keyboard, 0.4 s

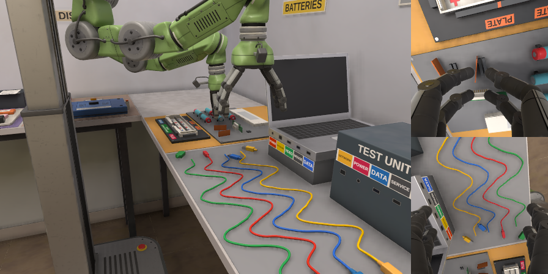R 105 171 719, 0 100 0, -99 0 -12, 126, tips 18 -74 147, 18 74 147, -18 74 147, -18 -74 147. L 51 293 1112, 8 100 1, -11 0 99, 14, tips 18 15 147, 18 -15 146, -18 -15 146, -18 15 146. Base. Camera 356, 0 33 95, 100 1 0

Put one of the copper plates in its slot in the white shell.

L> d22 f14 s6 e2 l1 x14 thumb 0 -5 -1 index 0 7 -2 middle 0 7 -2 ring 0 -7 -2
